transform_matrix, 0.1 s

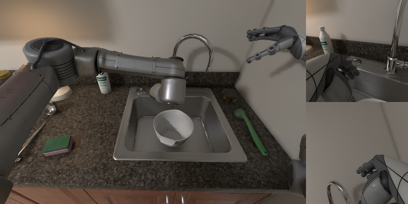R 642 -337 1272, 45 79 -42, 87 -27 41, 104, tips 9 -10 133, 25 112 135, 7 113 135, -11 113 131. L 648 -47 1020, 39 -29 -87, -70 -71 -8, 75, tips 11 -5 134, 25 -96 136, 7 -96 135, -11 -96 132. Camera 141 -1 1432, 76 2 -65, 2 -100 0
right matrix: -0.211 0.868 0.450 0.642 0.550 -0.274 0.789 -0.337 0.808 0.414 -0.420 1.272; gripper: 0.104; thumb: 0.009 -0.010 0.133; index: 0.025 0.112 0.135; middle: 0.007 0.113 0.135; ring: -0.011 0.113 0.131
left matrix: 0.597 -0.698 0.395 0.648 -0.638 -0.712 -0.294 -0.047 0.486 -0.077 -0.870 1.020; gripper: 0.075; thumb: 0.011 -0.005 0.134; index: 0.025 -0.096 0.136; middle: 0.007 -0.096 0.135; ring: -0.011 -0.096 0.132

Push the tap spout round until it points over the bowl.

right matrix: -0.212 0.868 0.450 0.642 0.551 -0.274 0.788 -0.337 0.807 0.415 -0.420 1.272
left matrix: 0.474 -0.776 0.416 0.653 -0.751 -0.603 -0.269 -0.061 0.460 -0.185 -0.869 1.045; middle: 0.007 -0.097 0.135
